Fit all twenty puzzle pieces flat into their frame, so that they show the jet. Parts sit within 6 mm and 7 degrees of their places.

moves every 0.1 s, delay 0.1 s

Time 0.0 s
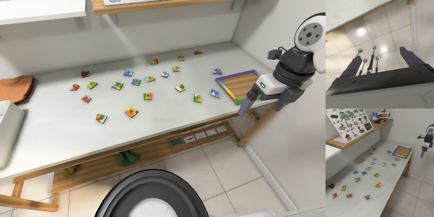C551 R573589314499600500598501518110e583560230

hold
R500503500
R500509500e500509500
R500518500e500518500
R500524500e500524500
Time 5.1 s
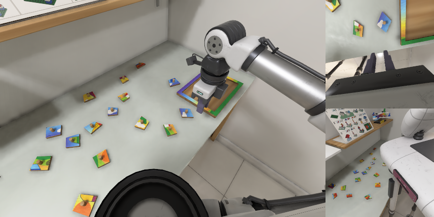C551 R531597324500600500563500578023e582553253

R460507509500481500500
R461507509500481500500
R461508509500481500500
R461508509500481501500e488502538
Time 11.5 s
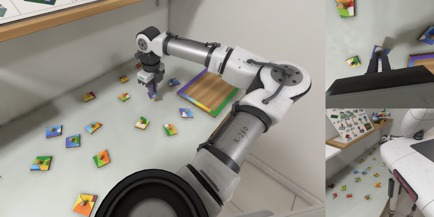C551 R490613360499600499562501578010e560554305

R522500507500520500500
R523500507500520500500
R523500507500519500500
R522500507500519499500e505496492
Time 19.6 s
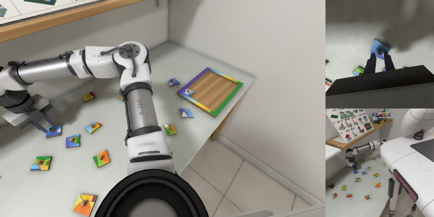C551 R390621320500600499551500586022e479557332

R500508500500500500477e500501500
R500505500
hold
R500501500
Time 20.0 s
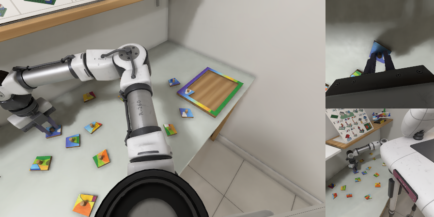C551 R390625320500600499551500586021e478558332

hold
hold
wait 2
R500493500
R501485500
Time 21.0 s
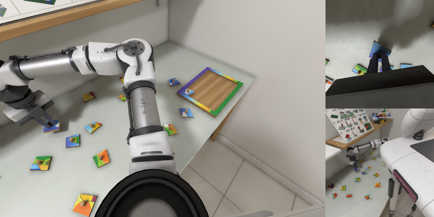C551 R394616322500600500555500583011e482555332

R534493514500517500500e535490500
R535498515500518500500e536493499
R535500515500519500500e535495498
R535500515500519500500e535495496
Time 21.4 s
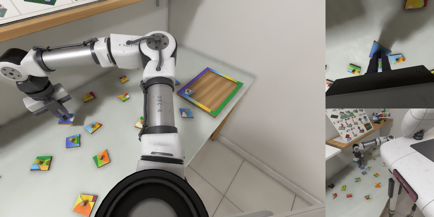C551 R409613328500600500575500567011e496551332

R535500515499519500500e535495495
R536500515499519500500e534495493
R536500515500519500500e534499493
R536500514500519499500e534512496
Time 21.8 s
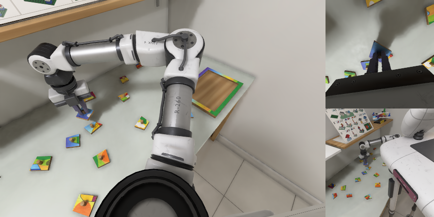C551 R424613334499600499591501542011e512548329

R535500515500519499500e532512495
R535500515500519500500e531505491
R535500515500519500500e532497487
R535500514500519500500
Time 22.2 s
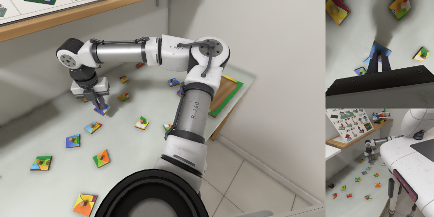C551 R440613340500600499599501515011e526552326

R536500515500519499500
R536500515500519499500
R536500515500519500500e526497484
R535500515500519500500e525496483
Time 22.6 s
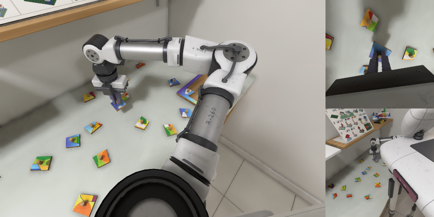C551 R455613346500600499599500486011e539551320

R535500515500519500500e523497483
R535500515500519500500e522498483
R536500515500519500500e520497483
R536500514500519499500
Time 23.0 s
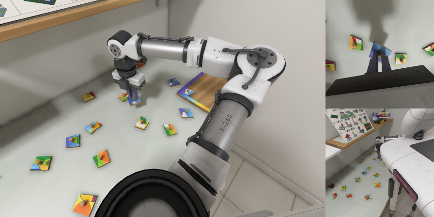C551 R470613353499600499591500458011e549550313

R535500514500519499500
R535500515500519500500
R536500515500519500500e515499485
R536500515501519500500e513497485
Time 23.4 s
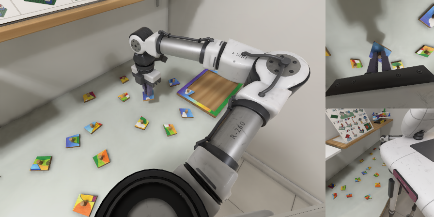C551 R486613359499600499575500434011e556550306

R535500514501519500500e511497486
R535500515500519500500e510499488
R535500515500519500500e508500490
R536500514500519500500e508500490
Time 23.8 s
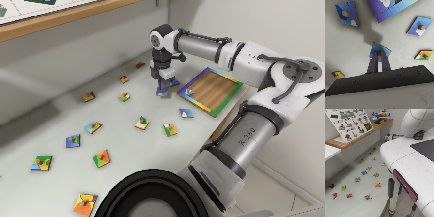C551 R501613365499600500553500415011e561549300

R536500514500519499500e507500491
R536500515500519499500e506501493
R535500515500519500500e504500495
R536500515500519500500e504500495
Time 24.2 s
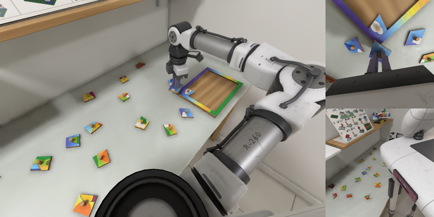C551 R517614372500600500527500404011e564549297

R539500516500518500500e503502497
R541501517500515500500e503504498
R538505516501509500500e502506501
R530508513501504499500
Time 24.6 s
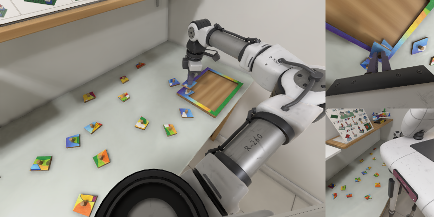C551 R534614379499600499503499400011e566550296

R518510508
R508509503
R503506501500500500500
hold
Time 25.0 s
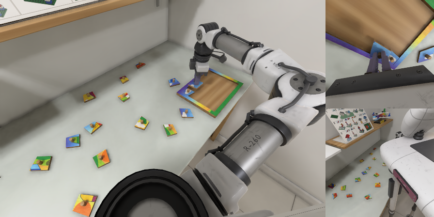C551 R541618381500600500501500400011e566553296

hold
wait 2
R499504500
R498508500500501500500
R499510500
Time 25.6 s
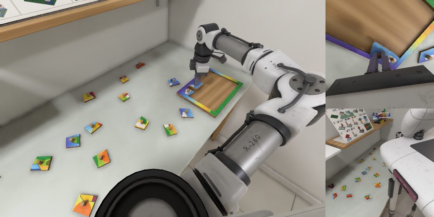C551 R541619382499600500500500400011e567554296

R500510500
R499507500
R498505500
R499503500
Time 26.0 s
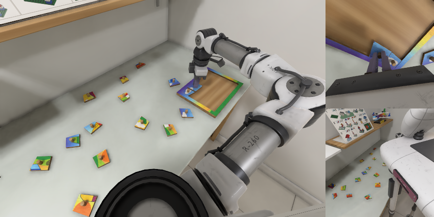C551 R540623382499600500500500400011e567556297

R499502500
hold
hold
R500501500500500501512
hold
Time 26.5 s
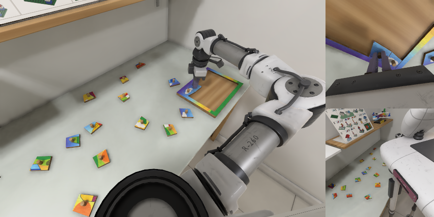C551 R540623382499600500500500400011e567556297

hold
hold
hold
hold
R500496500
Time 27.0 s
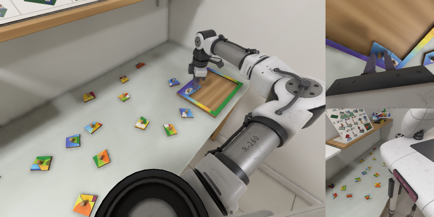C551 R540624382499600500500500400023e567557297

R500491500
R497485502
R491480504e492487505
R481480509
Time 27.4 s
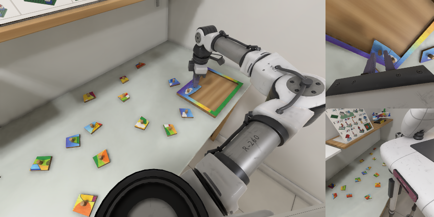C551 R539619382499600500500500400023e567556297

R471485514
R463493518
R460499520500500499500
R463504518e477502524
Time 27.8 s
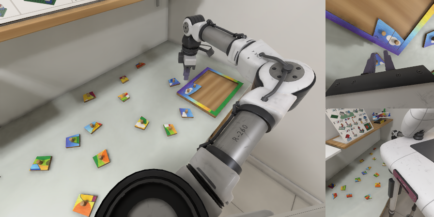C551 R526613389499600500500500400023e560552304

R470508514e481503519
R481510509e488504512
R491511505
R497507502
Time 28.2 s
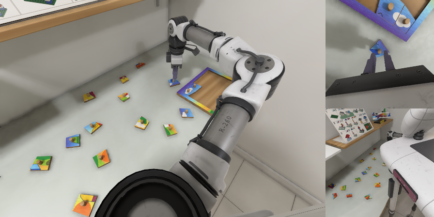C551 R515617394500600500500500400023e551554312

hold
R500501500
hold
hold
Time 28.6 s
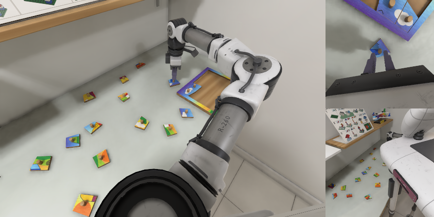C551 R514618394500600500500500400023e551555313

hold
R500503500
R500507500
R500511500
R500513500
